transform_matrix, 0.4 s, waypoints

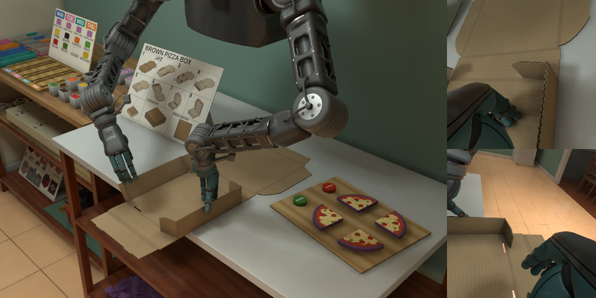R 358 -73 974, -29 15 -94, 54 84 -3, 96, tips 15 -10 123, 21 104 125, 4 104 125, -13 105 121. L 249 144 896, 28 22 -94, 74 58 35, 96, tips 15 11 123, 21 -104 125, 4 -102 125, -12 -105 121. Base. Camera 1133 1084 1793, -62 -62 -49, -71 71 0
right matrix: -0.788 0.541 -0.295 0.358 0.520 0.840 0.154 -0.073 0.331 -0.032 -0.943 0.974; gripper: 0.096; thumb: 0.015 -0.010 0.123; index: 0.021 0.104 0.125; middle: 0.004 0.104 0.125; ring: -0.013 0.105 0.121
left matrix: -0.619 0.736 0.275 0.249 0.786 0.580 0.216 0.144 -0.001 0.350 -0.937 0.896; gripper: 0.096; thumb: 0.015 0.011 0.123; index: 0.021 -0.104 0.125; middle: 0.004 -0.102 0.125; ring: -0.012 -0.105 0.121
base: 0.000 0.000 0.000

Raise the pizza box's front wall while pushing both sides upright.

right matrix: -0.577 0.711 -0.401 0.396 0.656 0.696 0.292 -0.107 0.487 -0.095 -0.868 0.969; thumb: 0.015 -0.010 0.124; index: 0.021 0.105 0.125
left matrix: -0.621 0.729 0.288 0.248 0.784 0.576 0.233 0.144 0.004 0.371 -0.929 0.889; thumb: 0.012 0.005 0.125; middle: 0.001 -0.112 0.125; ring: -0.012 -0.104 0.122
